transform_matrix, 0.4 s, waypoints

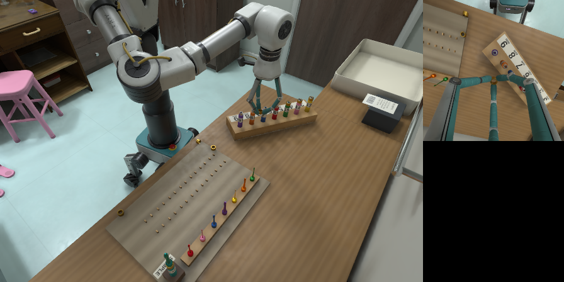R 566 -121 146, 0 0 -100, 43 90 0, 12, tips 0 -12 198, 11 7 199, -11 7 199. Base. Camera 724 -790 724, -31 60 -74, 89 45 -1
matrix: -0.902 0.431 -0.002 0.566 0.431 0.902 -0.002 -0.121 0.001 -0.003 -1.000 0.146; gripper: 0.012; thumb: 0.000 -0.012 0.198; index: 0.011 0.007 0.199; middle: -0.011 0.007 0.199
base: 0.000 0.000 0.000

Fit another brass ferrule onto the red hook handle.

matrix: -0.921 0.389 0.002 0.601 0.389 0.921 -0.001 -0.034 -0.002 0.000 -1.000 0.162; gripper: 0.000; thumb: 0.000 0.001 0.193; index: -0.008 -0.005 0.190; middle: 0.006 -0.003 0.191
